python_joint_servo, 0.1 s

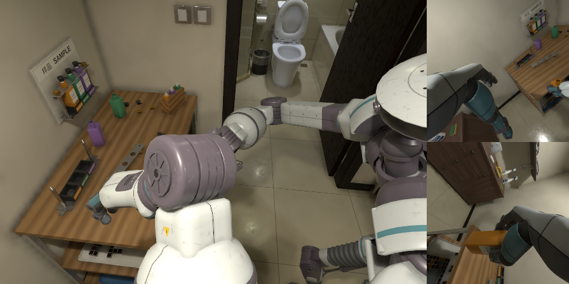R joints 81 36 -61 124 43 -62 -19, 669 52 1004, 64 1 -77, 7 99 7, 45, tips 22 23 153, 34 88 155, 8 88 155. L joints 100 56 -29 121 72 -113 46, 606 307 1307, 1 0 -100, -100 0 -1, 119, tips 22 14 152, 30 -130 154, 6 -130 154. Torso joints 453. Base. Camera 410 504 1761, 20 -68 -70, -96 -29 1
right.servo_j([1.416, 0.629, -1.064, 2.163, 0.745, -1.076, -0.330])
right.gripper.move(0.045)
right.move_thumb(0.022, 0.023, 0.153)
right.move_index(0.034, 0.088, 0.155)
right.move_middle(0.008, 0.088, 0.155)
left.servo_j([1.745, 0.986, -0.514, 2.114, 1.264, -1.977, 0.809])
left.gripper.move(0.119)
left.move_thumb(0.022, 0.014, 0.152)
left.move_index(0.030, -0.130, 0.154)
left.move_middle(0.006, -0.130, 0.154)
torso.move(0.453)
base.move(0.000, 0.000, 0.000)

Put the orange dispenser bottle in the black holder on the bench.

right.servo_j([1.417, 0.628, -1.064, 2.160, 0.748, -1.075, -0.332])
right.gripper.move(0.030)
right.move_thumb(0.023, 0.042, 0.149)
right.move_index(0.034, 0.080, 0.154)
right.move_middle(0.009, 0.078, 0.152)
left.servo_j([1.746, 0.984, -0.515, 2.110, 1.264, -1.978, 0.807])
base.move(0.052, -0.003, 0.016)
